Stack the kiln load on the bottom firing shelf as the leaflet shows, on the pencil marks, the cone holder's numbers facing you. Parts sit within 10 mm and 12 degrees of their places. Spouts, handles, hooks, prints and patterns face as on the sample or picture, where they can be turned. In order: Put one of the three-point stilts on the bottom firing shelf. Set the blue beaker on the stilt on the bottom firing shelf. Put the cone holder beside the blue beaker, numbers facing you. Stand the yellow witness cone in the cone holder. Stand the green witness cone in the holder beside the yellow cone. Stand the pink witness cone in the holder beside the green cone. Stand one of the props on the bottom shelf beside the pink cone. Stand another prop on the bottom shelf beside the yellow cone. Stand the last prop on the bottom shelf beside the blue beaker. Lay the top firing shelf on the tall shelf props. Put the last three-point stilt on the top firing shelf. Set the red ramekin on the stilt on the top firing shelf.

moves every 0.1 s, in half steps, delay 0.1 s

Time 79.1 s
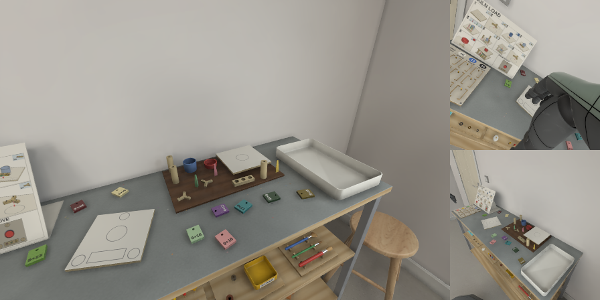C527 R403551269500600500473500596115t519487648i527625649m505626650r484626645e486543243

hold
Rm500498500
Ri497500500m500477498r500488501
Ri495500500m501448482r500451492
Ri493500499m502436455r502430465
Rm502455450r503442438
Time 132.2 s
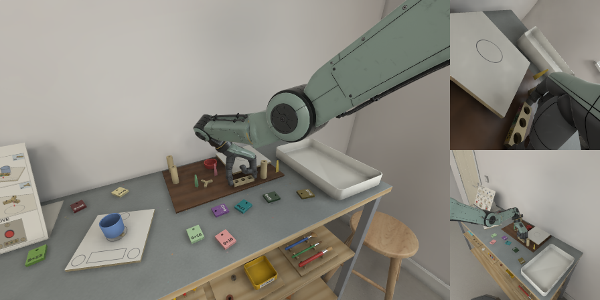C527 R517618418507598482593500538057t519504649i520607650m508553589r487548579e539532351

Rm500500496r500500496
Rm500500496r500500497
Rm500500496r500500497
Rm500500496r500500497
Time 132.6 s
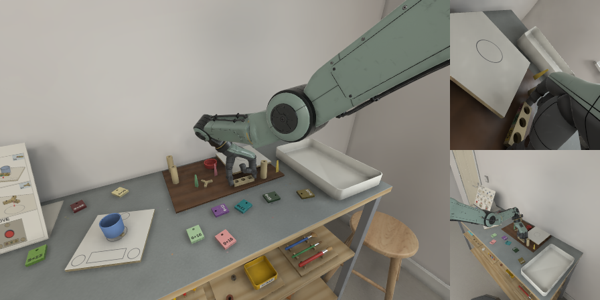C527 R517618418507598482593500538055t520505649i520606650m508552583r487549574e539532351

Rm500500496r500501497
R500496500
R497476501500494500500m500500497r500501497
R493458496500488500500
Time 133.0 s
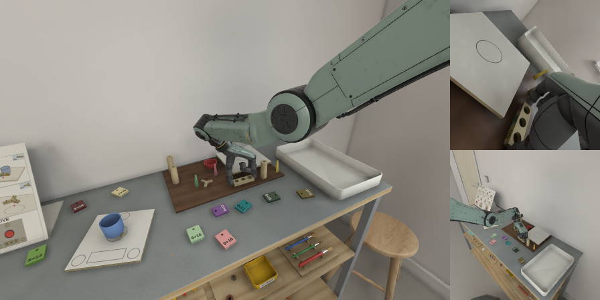C527 R517617418507598482592500538055t520505649i520606650m508552579r487549571e540532351

R480456482500478500500m500501498r500501498
R466462471501468498500
R457472467501464498500m500502499r500502499
R452482464500462500500
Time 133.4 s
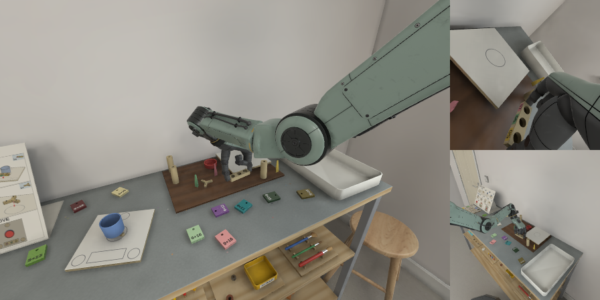C527 R512608414511598485583500555056t520505649i520607650m508553577r487551568e542540342

R450488463500462500500
R452492464500464500500
R453492462498464499500
R451492461500464500500
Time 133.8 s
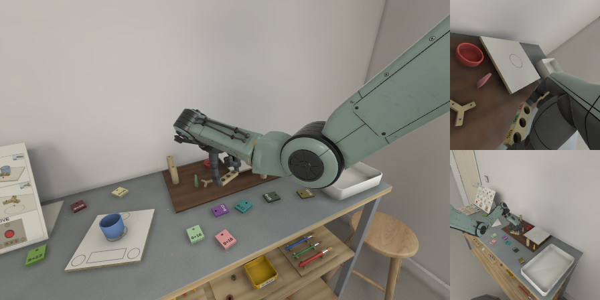C527 R501606406515598488564499577056t520505649i520607650m508554576r487552568e543546333

R450492463499464502500
R452494464499464502500
R452492464500464500500
R453492462500464500500
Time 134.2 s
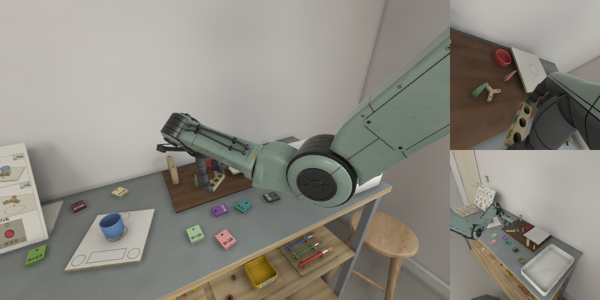C527 R491604398518598493540500592056t520505649i520607650m508554576r487552568e544549325

R453492462500464500500
R452492464499464502500
R453492462499464502500
R453492462500464500500
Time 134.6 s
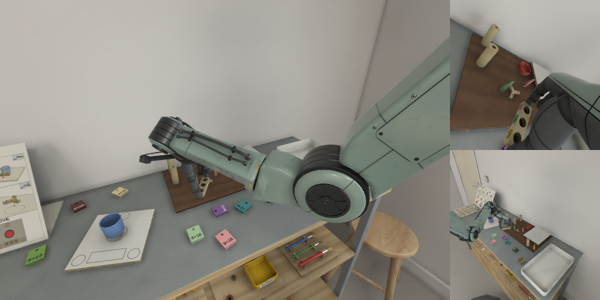C527 R480602390519598498513500599056t520505649i520607650m508554576r487552568e544551319

R453492462500464500500
R453492462499464502500
R453494462499464502500
R452492464499464502500
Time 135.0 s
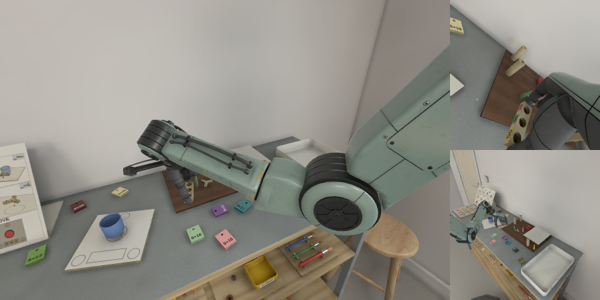C527 R469600381520598503485500599056t520505649i520606650m508554576r487552568e545553315

R452492464499464502500
R453492462500464500500
R453492462500464500500
R453492462499464502500
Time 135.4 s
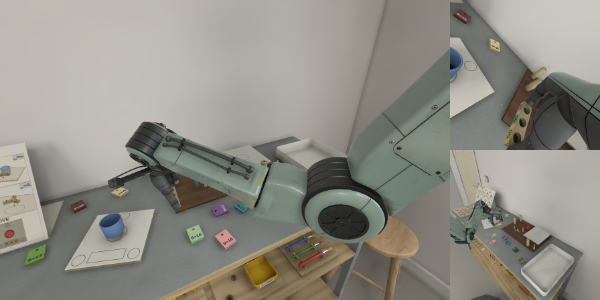C527 R459599373518598509458500591056t520505649i520606650m508554576r487552568e544553312

R455492463499464502500
R455492463499464502500
R454490465499464502500
R454492465499464502500
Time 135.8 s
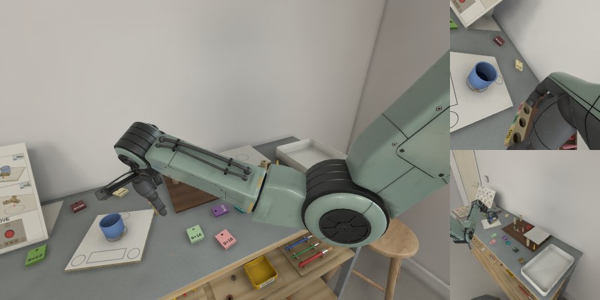C527 R448597365515598513434500575056t520505649i520606650m508554576r487552568e543553310

R455492463499464502500
R455492463500464500500
R455492463500464500500
R455492463499464502500
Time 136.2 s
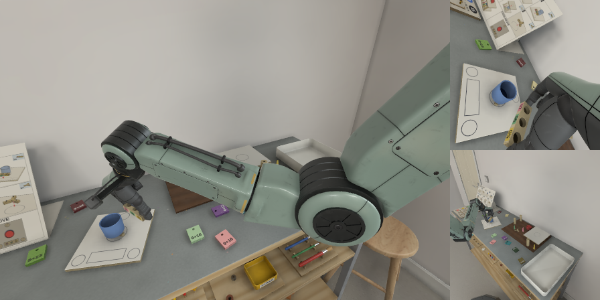C527 R437595357511598517416501554056t520505649i520606650m508554576r487552568e540551310

R454494465499464502500
R454498465499464502500
R455502463499464502500
R456512464499464502500
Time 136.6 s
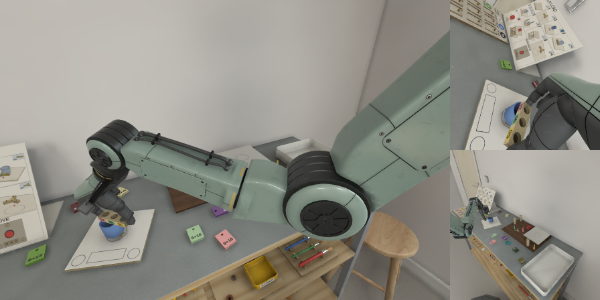C527 R427595349506598519404500528056t520505649i520606650m508554576r487552568e536549310

R462526470499464502500
R472540477499464502500
R484552487499466502500
R493558496499472502500
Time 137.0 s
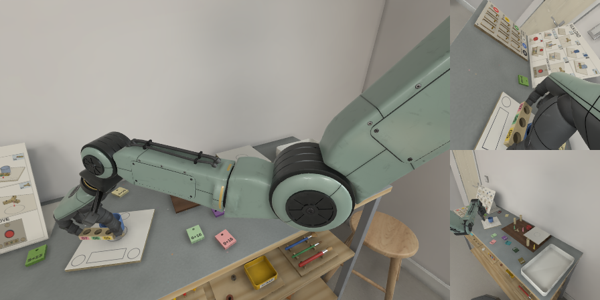C527 R419601343500598520400500500056t520505649i520607650m508554576r487552568e531546311

R500554500499484502500
R502542501
R502524501500500500500
hold
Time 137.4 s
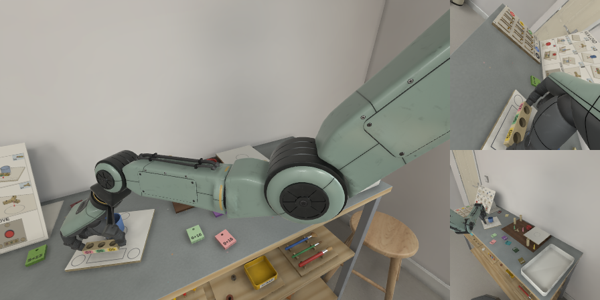C527 R418612342498598520400500490056t520505649i520606650m508554576r487552568e530544313

hold
R502516501
R500530500
R500528500
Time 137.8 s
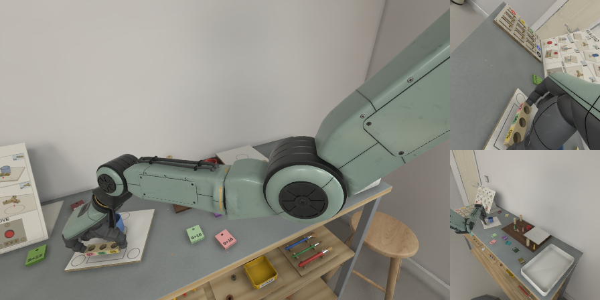C527 R418615343498598520400500490056t520505649i520606650m508554576r487552568e530544313

R500518500
R500510500
hold
hold
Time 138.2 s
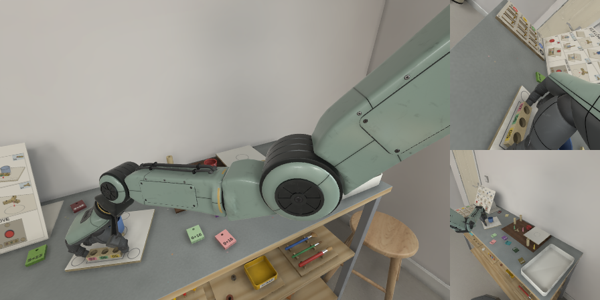C527 R418618343498598520400500490056t520505649i520606650m508554576r487552568e529543313

hold
Rt500508500i501492500
Rt501500500i500499500
Rt500499500i500501500
hold
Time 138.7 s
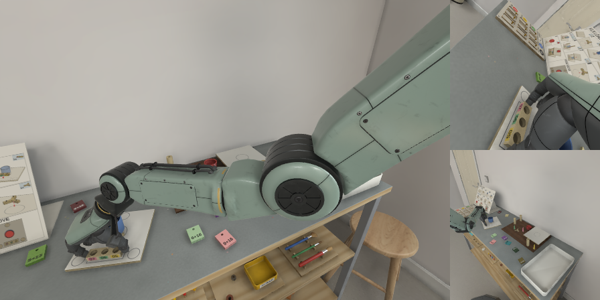C527 R418618343498598520400500490058t520503649i520607650m508554576r487552568e529543313

Rt500499500i500501500
Ri500501500
Rt500496500i500505500m500500501r500500501
Rt500494500i500507500m500499506r500498505
Rt500496500i500505500m500498509r500497508
Rm500498509r500497508
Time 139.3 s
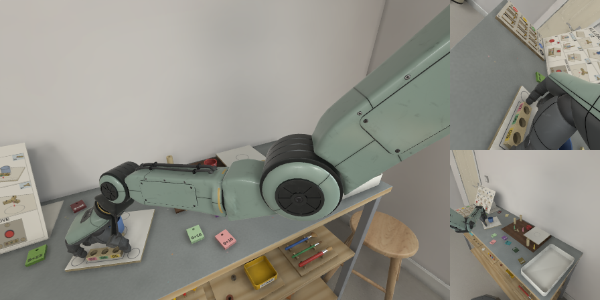C527 R418618343498598520400500490067t520498649i520614650m508553580r487550571e529543313

R500486500m500500507r500499506
R500458500r500500504
R500438500r500500502
R503432499498498499500m500500501
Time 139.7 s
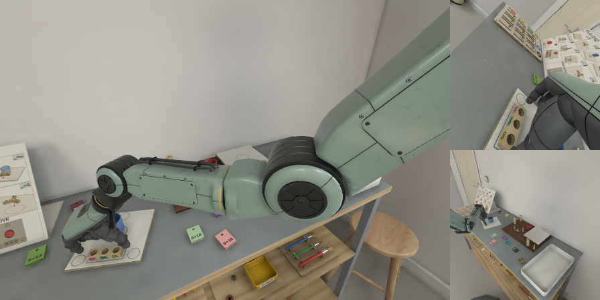C527 R418612343498598520400500490067t520497649i520615650m508553588r487549579e530544313

R502446501
R499476502
R498496499
hold
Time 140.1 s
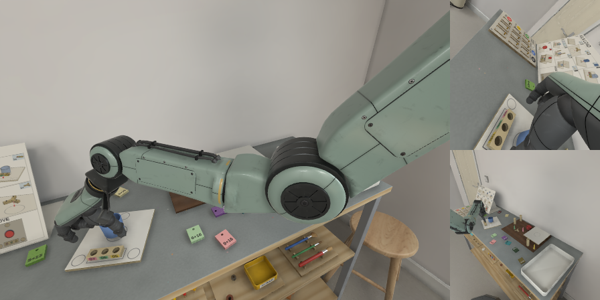C527 R418603343498598519401500489067t520497649i520615650m508553589r487548579e531545313

hold
Ri500501500m500500501
Rt499497500i503503500m499501514
Rt499494500i507507500m498512538
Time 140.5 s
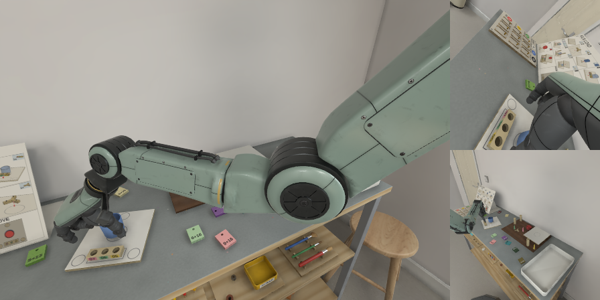C527 R418603342498598519401500489068t520497649i520616650m508552590r487548579e530544313

Rt500492499i508507500m499546554
Rt500493498i508506499m501562543
Rt500496499m502552519
Rm502529503
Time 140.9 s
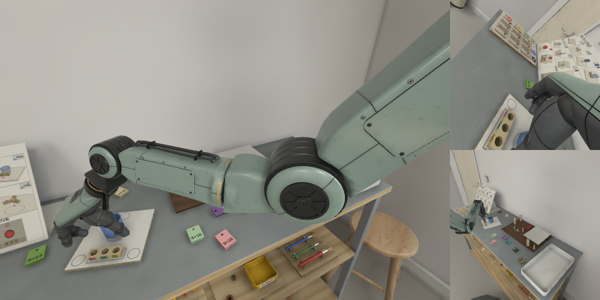C527 R418603342498598519401500489106t519488648i529623650m507604649r487548579e530544313

Rm501515500
hold
hold
R512480508500506500500t500503501i500499500m500494500
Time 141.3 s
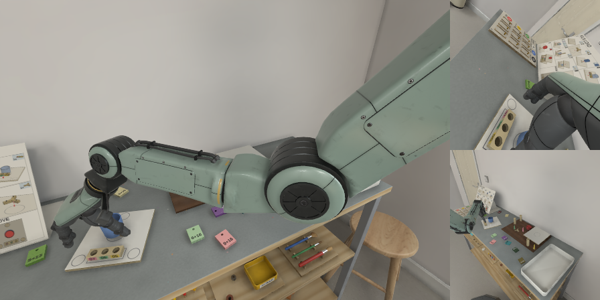C527 R418603342498598519401500489115t519487647i531621650m508625650r487548579e530544313

R527462517499510502500t500507501i500496499m500490499
R554466535497514501500t500509501i500493499m500489500
R577480550497520498500t500510500i500494498m500490500
R586490558497524498500t500510500i500493499m500490500
